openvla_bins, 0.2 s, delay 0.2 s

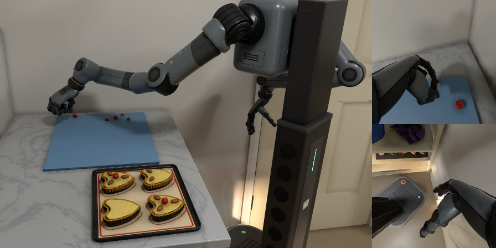R 340 18 1697, 34 94 -3, -77 30 56, 96, tips 17 -13 122, 29 106 123, 6 107 125, -18 107 121. L -498 -40 1525, -12 79 60, 82 -26 51, 1, tips 17 -33 107, 25 -57 109, 6 -44 66, -13 -41 59. Base. Camera 1432, 4 -92 -38

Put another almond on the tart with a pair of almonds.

128 128 128 128 128 128 255 128 128 128 128 128 128 128 128 128 128 128 128 155 137 104 124 152 138 0 128 127 128 128 129 128 128 128 128 128 128 127 128 128 128
